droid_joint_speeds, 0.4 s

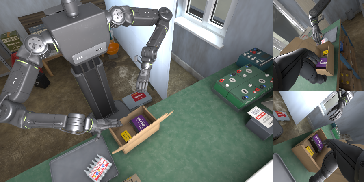R joints 47 53 -65 108 83 -51 -57, 462 -132 890, 27 3 -96, -8 100 0, 81, tips 13 -29 91, 18 107 93, 3 108 94, -10 108 90, -25 101 74. L joints 36 76 -66 138 53 -34 10, 360 150 932, 10 -15 -98, -55 82 -18, 44, tips 13 -11 104, 18 -68 105, 3 -67 105, -10 -68 102, -23 -70 92. Torso joints 767. Base. Camera 871 -189 1616, -56 34 -75, 59 81 -8

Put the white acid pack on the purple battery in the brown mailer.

[-0.01, 0.07, 0.19, -0.71, 0.71, -0.39, -1.19, 0.00, 0.000, 0.000, 0.000, 0.000, 0.000, 0.000, 0.000, 0.000, 0.000, 0.000, 0.000, 0.000, 0.000, 0.000, 0.000, 0.00, 0.00, 0.00, -0.01, 0.01, 0.00, -0.01, 0.46, 0.000, 0.000, 0.000, 0.000, 0.000, 0.000, 0.000, 0.000, 0.000, 0.000, 0.000, 0.000, 0.000, 0.000, 0.000, 0.000, 0.000, 0.000, 0.000]
